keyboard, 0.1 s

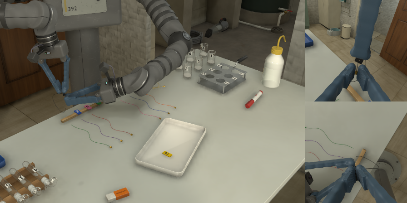R -289 625 1092, 16 99 -2, -98 16 14, 0. L -269 666 1091, -96 28 -3, -3 0 100, 4. Camera 753, 1 52 85, 100 -2 0

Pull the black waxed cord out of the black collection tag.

R> a1 r6 w1 l1 x1 L> d7 r9 x4
